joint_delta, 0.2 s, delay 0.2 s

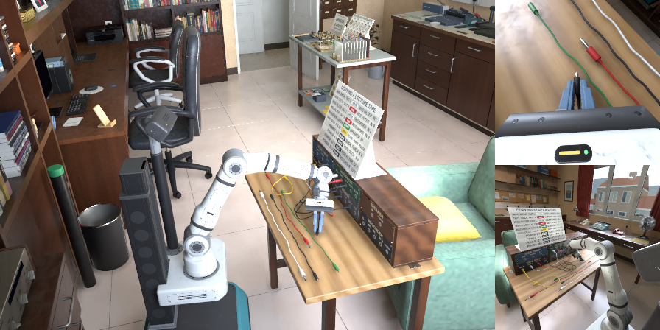R joints -2 24 88 -37 86 120, 567 -115 771, -20 -61 -77, -95 32 0, 10. Torso joints 124. Camera 257 -1567 1862, 3 88 -47, 100 -7 -7

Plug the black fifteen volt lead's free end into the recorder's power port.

R499452478477490374490
